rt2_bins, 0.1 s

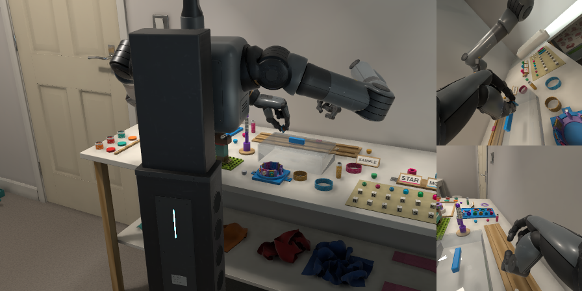R 526 -325 153, -16 48 -86, 81 57 16, 10, tips 18 28 107, 26 65 109, 6 44 75, -13 40 67. L 343 -205 166, 14 -37 -92, -10 92 -38, 0, tips 16 -36 123, 24 -56 125, 6 -45 64, -14 -43 56. Base. Camera -1179 -463 725, 88 29 -38, 30 -95 -3

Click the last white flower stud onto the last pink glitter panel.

0 130 122 118 118 124 133 228 128 128 128 128 128 128 128 128 128 128 128 128 116 128 119 135 131 116 255 128 128 128 128 128 128 128 128 128 128 128 128 128 128 128
